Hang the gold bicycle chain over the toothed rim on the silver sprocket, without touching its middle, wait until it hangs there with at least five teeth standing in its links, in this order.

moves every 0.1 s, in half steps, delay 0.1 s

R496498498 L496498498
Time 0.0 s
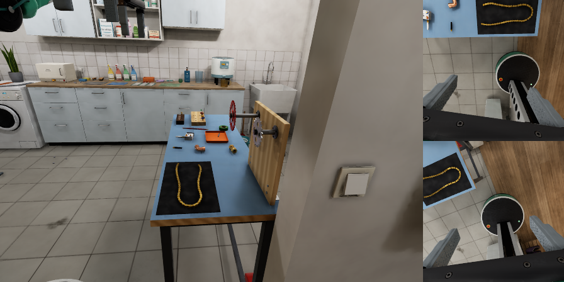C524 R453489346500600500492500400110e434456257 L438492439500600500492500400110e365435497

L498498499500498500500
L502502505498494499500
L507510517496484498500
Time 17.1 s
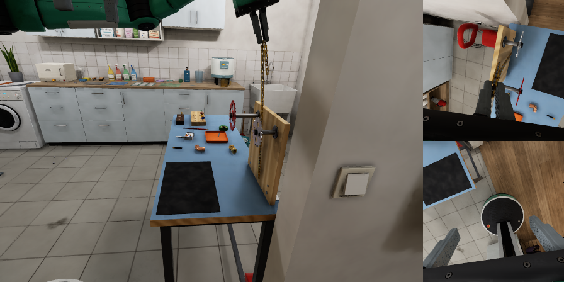C524 R453489346500600500491500400110e434456257 L538496419530595503405530490007e440470453

L496496496499500511500
L495496497499500506500
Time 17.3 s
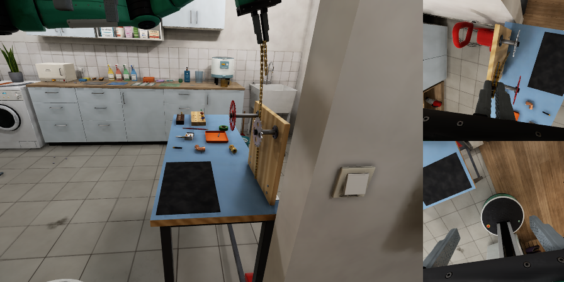C524 R453489346500600500491500400110e434456257 L538496419526596503404526490007e441470452

L495496497500500504500
hold
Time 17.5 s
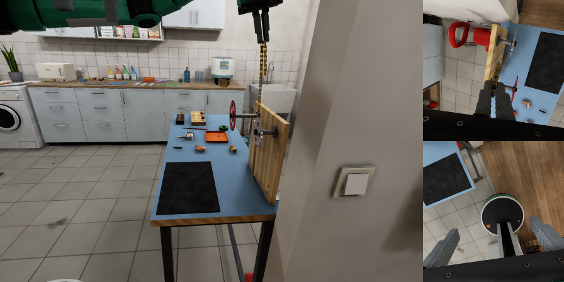C524 R453489345500600500491500400110e434456257 L538496419523597502403524490007e441469450

hold
L496496498500500500500
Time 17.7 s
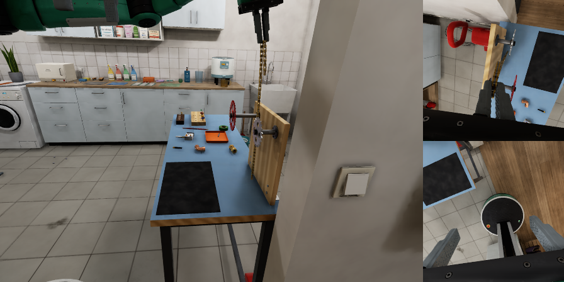C524 R453489346500600500492500400110e434456257 L538496419522597502403522490007e442469449

hold
hold
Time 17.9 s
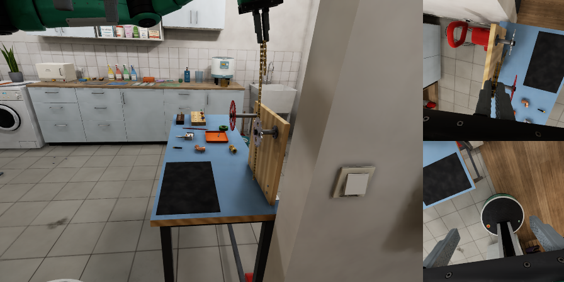C524 R453489346500600500492500400110e434456257 L538496419522598502403522490007e442469449

hold
hold
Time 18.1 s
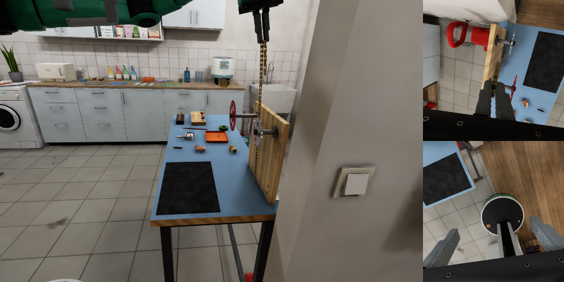C524 R453489346500600500492500400110e434456257 L538496419522598502403522490007e442469449

hold
hold
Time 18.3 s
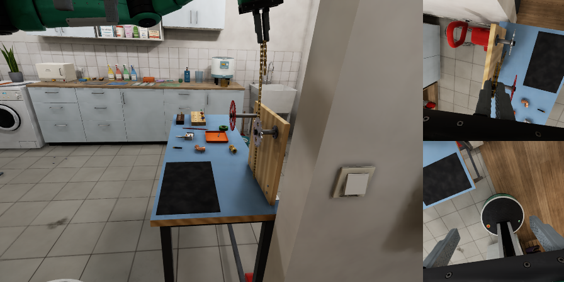C524 R453489346500600500491500400110e434456257 L538496419522598502403522490007e442469449

hold
hold
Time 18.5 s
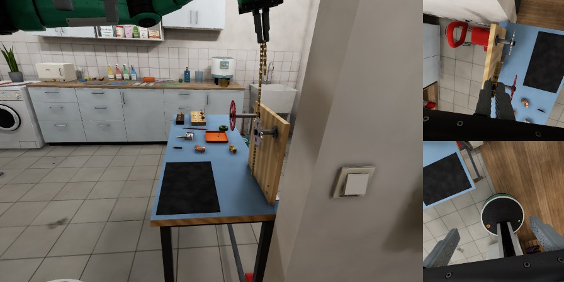C524 R453489346500600500491500400110e434456257 L538496419522598502403522490007e442469449

hold
hold
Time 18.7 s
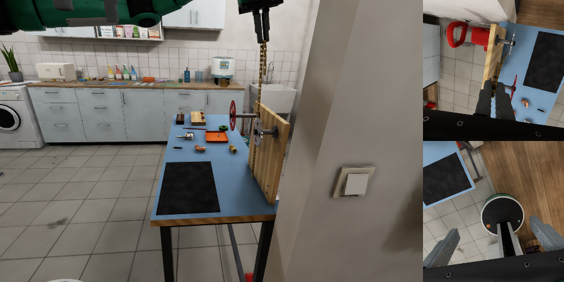C524 R453489346500600500491500400110e434456257 L538496419522598502403522490007e442469449

hold
hold
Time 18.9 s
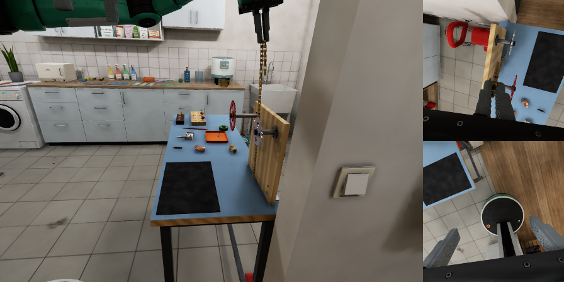C524 R453489346500600500491500400110e434456257 L538496419522598502403522490007e442469449

hold
hold
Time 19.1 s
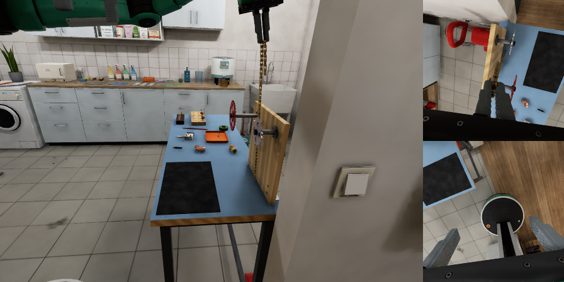C524 R453489346500600500491500400110e434456257 L538496419522598502403522490007e442469449

hold
hold
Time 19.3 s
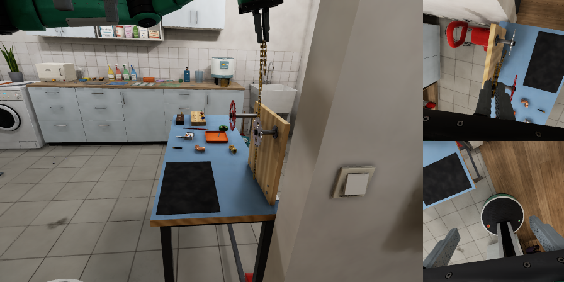C524 R453489346500600500491500400110e434456257 L538496419522598502403522490007e442469449

hold
hold
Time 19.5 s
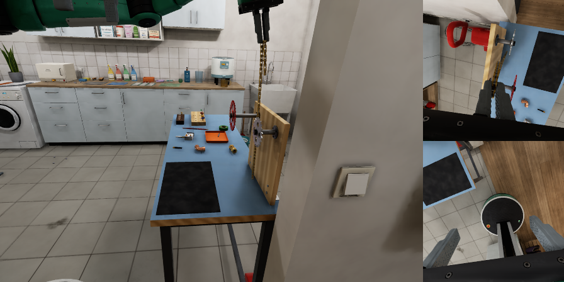C524 R453489346500600500491500400110e434456257 L538496419522598502403522490007e442469449

hold
hold
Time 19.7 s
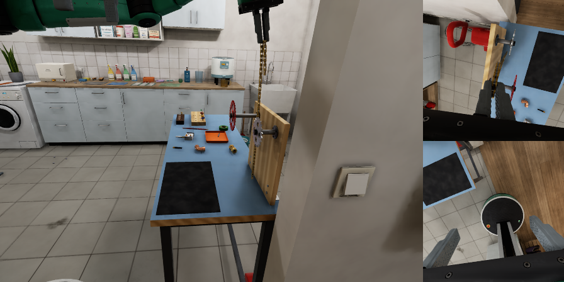C524 R453489346500600500491500400110e434456257 L538496419522598502403522490007e442469449

hold
hold
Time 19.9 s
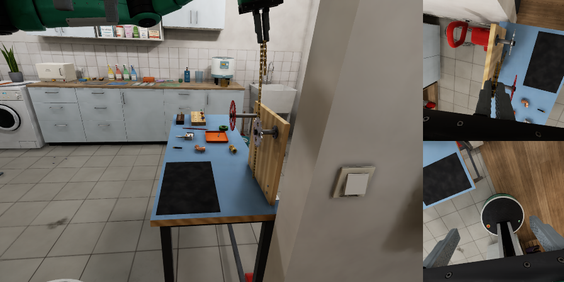C524 R453489346500600500491500400110e434456257 L538496419522598502403522490007e442469449

hold
hold
